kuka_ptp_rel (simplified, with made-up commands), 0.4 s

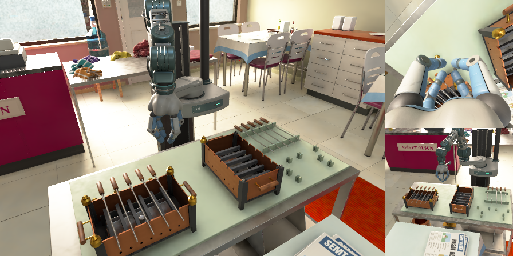R joints 72 -53 16 101 5 62 -34, 464 -301 187, 0 -4 -100, 98 18 -1, 24, tips 0 -21 158, 21 0 158, 0 21 157, -21 0 157. Torso joints 576. Base. Camera 1155 -561 623, -78 40 -49, 48 88 -3

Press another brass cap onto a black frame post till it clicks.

PTP_REL {A1 4.78, A2 1.19, A3 10.85, A4 -3.68, A5 0.69, A6 -8.21, A7 -10.24}
